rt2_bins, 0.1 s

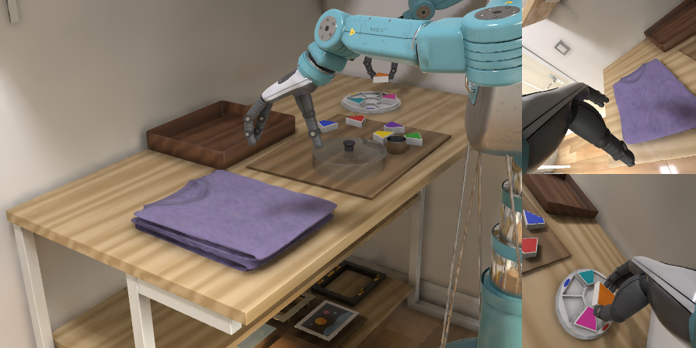R 429 -508 98, -1 0 -100, 100 -5 -1, 36, tips 15 18 124, 21 69 125, 4 69 126. L 430 390 233, 0 0 -100, -100 0 0, 96, tips 15 12 123, 21 -106 124, 4 -106 125. Base. Camera 55 1531 698, 32 -86 -40, -94 -33 -4

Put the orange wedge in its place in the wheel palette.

0 131 122 128 127 127 97 201 128 128 128 128 128 128 128 128 128 128 128 128 128 128 128 0 128 128 128 128 128 128 128 128 128 128 128 128
